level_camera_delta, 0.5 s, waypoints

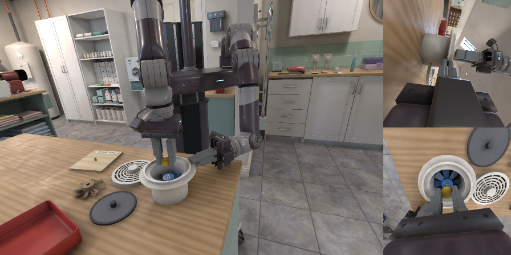R -88 265 453, 0 100 -1, -98 0 20, 26. L -14 302 493, -87 2 -49, -2 -100 -1, 4. Base. Camera 374, -3 36 93, 100 7 0

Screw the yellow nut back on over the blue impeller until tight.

R500527501500500500474 L500501500501500500497 B500500500
